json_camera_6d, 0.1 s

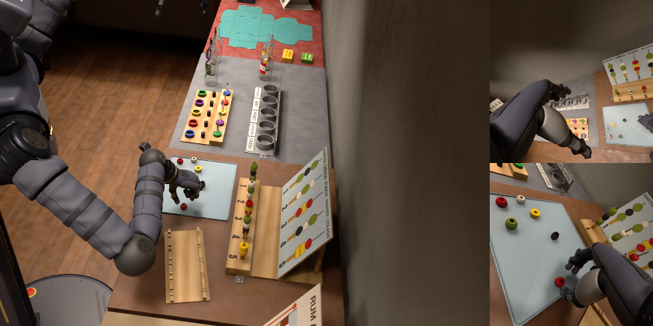R -187 107 1515, -9 76 64, 85 -28 45, 31, tips 15 24 124, 24 70 125, 6 70 125, -10 40 66, -21 39 60. L -166 -393 1272, -9 77 64, -94 15 -31, 96, tips 15 12 123, 21 -106 124, 4 -106 125, -13 -107 122, -28 -104 102. Base. Camera 1977, 9 -77 -64
{"right": {"position": [-0.187, 0.107, 1.515], "rotation": [-0.524, -0.580, 0.623, 0.847, -0.280, 0.451], "gripper": 0.031, "thumb": [0.015, 0.024, 0.124], "index": [0.024, 0.070, 0.125], "middle": [0.006, 0.070, 0.125], "ring": [-0.010, 0.040, 0.066], "little": [-0.021, 0.039, 0.060]}, "left": {"position": [-0.166, -0.393, 1.272], "rotation": [0.333, 0.625, -0.706, -0.939, 0.150, -0.310], "gripper": 0.096, "thumb": [0.015, 0.012, 0.123], "index": [0.021, -0.106, 0.124], "middle": [0.004, -0.106, 0.125], "ring": [-0.013, -0.107, 0.122], "little": [-0.028, -0.104, 0.102]}, "base": [0.000, 0.000, 0.000]}

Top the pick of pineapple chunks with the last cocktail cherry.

{"right": {"position": [-0.189, 0.121, 1.526], "rotation": [-0.525, -0.581, 0.622, 0.847, -0.280, 0.452], "gripper": 0.022, "thumb": [0.015, 0.030, 0.124], "index": [0.024, 0.066, 0.125], "middle": [0.006, 0.066, 0.125], "ring": [-0.010, 0.040, 0.067], "little": [-0.021, 0.039, 0.060]}, "left": {"position": [-0.166, -0.393, 1.272], "rotation": [0.333, 0.625, -0.706, -0.939, 0.150, -0.310], "gripper": 0.096, "thumb": [0.015, 0.012, 0.123], "index": [0.021, -0.106, 0.124], "middle": [0.004, -0.106, 0.125], "ring": [-0.013, -0.107, 0.122], "little": [-0.028, -0.104, 0.102]}, "base": [0.000, 0.000, 0.000]}
